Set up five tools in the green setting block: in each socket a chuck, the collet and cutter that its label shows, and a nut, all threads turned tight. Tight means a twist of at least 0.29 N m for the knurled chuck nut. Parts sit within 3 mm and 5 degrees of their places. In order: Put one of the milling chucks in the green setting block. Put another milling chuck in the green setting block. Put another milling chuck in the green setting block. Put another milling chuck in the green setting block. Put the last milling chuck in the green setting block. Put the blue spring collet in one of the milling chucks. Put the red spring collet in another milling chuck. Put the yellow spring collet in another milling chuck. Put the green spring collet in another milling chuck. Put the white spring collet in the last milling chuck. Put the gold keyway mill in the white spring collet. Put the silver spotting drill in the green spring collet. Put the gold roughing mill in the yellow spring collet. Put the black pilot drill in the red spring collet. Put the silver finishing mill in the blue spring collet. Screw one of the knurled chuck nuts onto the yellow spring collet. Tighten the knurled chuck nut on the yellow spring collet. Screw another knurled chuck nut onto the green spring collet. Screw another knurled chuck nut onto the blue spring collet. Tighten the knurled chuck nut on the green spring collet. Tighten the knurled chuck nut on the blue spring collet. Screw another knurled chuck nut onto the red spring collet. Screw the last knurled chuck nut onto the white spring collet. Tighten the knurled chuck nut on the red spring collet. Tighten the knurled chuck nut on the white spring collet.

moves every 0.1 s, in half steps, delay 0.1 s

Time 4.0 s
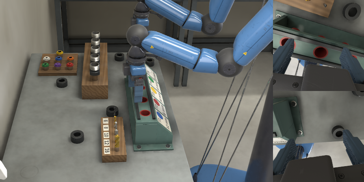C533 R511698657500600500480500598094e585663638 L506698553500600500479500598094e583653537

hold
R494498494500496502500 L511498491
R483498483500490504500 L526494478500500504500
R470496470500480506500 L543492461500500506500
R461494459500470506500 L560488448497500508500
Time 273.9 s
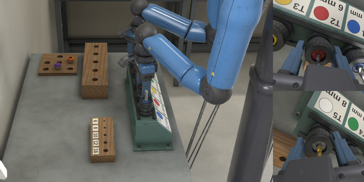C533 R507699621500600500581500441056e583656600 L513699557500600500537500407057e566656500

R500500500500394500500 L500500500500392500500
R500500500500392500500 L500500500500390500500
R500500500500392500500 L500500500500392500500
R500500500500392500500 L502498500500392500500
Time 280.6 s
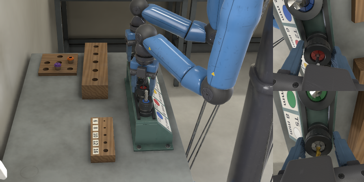C533 R507699621500600500406500465056e583656600 L513699557500600500402500518056e566656500

R500500500500400500483 L500500500500398500484
R500500500500436500500 L500500500500438500500
R500500500500476500500 L500500500500478500500
hold
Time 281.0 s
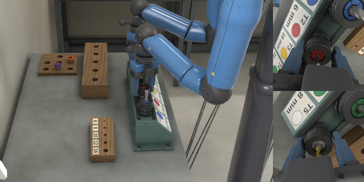C533 R507699621500600500450500413056e583656600 L513699557500600500412500452054e566656500

hold
L498500498500500500500
hold
hold
hold
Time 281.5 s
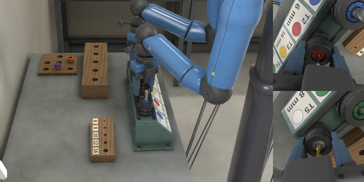C533 R507699621500600500452500412049e583656600 L513699557500600500414500450049e566656500

R500500500500546500500 L498500498500546500500
R500500500500592500500 L498500498500592500500
R500500500500606500500 L498500498500608500500
R500500498500608500500 L498500498500610500500
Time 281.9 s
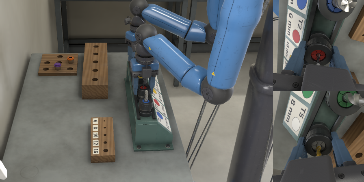C533 R507699621500600500419500442049e583656600 L514699557500600500400500491049e566656500

R500500498500608500500 L498500498500610500500
R500500498500608500500 L498500500500610500500
R500500498500608500500 L498500500500610500500
R500500498500608500500 L496500500500612500500
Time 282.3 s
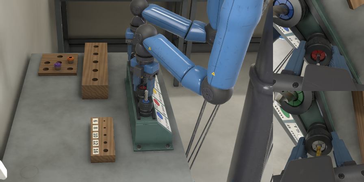C533 R508699621500600500402500521049e583656600 L514699557500600500426500568049e567656500

R498500498500608500500 L496500500500610500500
R498500498500608500500 L496500500500610502500
R498500500500608500500 L496500500500610502500
R498500500500608500500 L496500500500610500500
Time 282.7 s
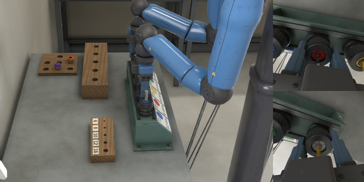C533 R508699621500600500449500586049e583656600 L514699557500600500501500600049e567656499

R498500500500608500500 L496500500500612500500
R498500500500608500500 L496500500500612502500
R498500500500608500500 L496500502500610502500
R498500500500608500500 L496500502500610500500
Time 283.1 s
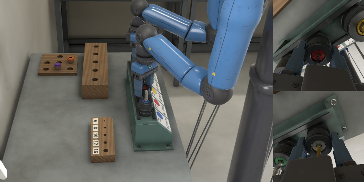C533 R508699621500600500529500596049e583656600 L514699557500600500575500567049e567656499

R498500500500608500500 L496500502500610500500
R498500500500608500500 L498500502500610502500
R498500500500608500500 L498500502500610502500
R498500502500608500500 L498500502500610500500
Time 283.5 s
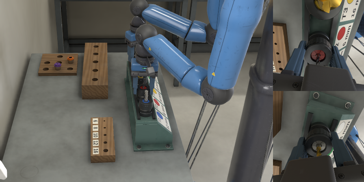C533 R508699621500600500590500543049e583656600 L514699557500600500599500490049e567656499

R498500502500608500500 L498500502500610500500
R500500502500608500500 L498500502500610502500
R500500502500608500500 L498500502500610500500
R500500502500608500500 L498500502500608500500
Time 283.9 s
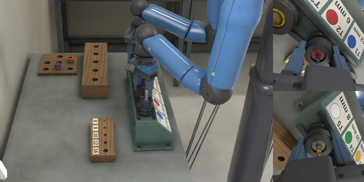C533 R507699621500600500593500463049e583656600 L513699557500600500559500419049e566656500

R500500502500608500500 L500500500500608502500
R500500500500608500500 L500500500500608502500
R500500500500608500500 L500500500500608500500
R500500500500600500510 L500500500500602500510
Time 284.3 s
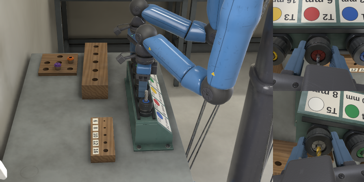C533 R507699621500600500535500406049e583656600 L513699557500600500480500402049e566656500

R500500500500564500507 L500500500500564500507
R500500500500516500500 L500500500500516500500
R500500500500460500500 L500500500500458500500
R502500500500414500500 L500500500500412500500
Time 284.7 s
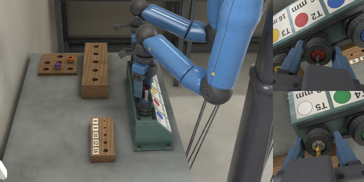C533 R507699621500600500504500400058e583656600 L513699557500600500450500413056e567656500

R502498500500396500500 L500500500500394500500
R500498500500392500500 L500498500500392500500
R500500500500392500500 L500498500500392500500
R500500500500392500500 L500500500500392500500
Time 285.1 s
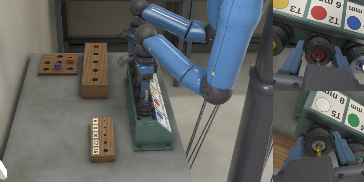C533 R507699621500600500574500432056e583656600 L513699557500600500527500404056e566656500

R500500500500392500500 L500500500500390500500
R500500500500394500500 L500500500502390500500
R500500500500394500500 L500500500502392500500
R500500500500392500500 L500500498500392500500
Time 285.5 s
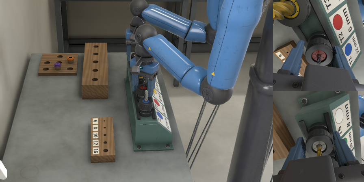C533 R507699621500600500600500508056e583656600 L513699557500600500590501456056e567656500

R502498500500392500500 L500498500500392498500
R502498500500392500500 L502498500500392498500
R500500500500392500500 L502500500500390500500
R500500500500392500500 L500500500500390500500
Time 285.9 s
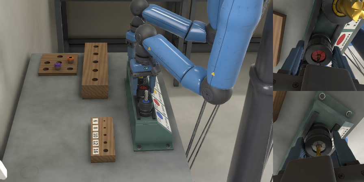C533 R507699621500600500562500579056e583656600 L513699557500600500593500536056e566656500

R500500500500392500500 L500500500500392500500
R500500500500400500483 L500500500500400500484
R500500500500438500500 L500500500500436500500
R500498500502478500500 L500500500500476500500
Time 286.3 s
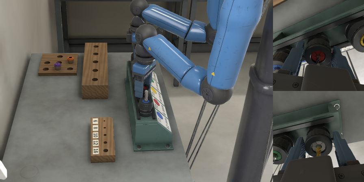C533 R507699621500600500491500600056e583656600 L513699557500600500542500591056e566656500

hold
R500500498500500500500
L500500500500500500500
hold
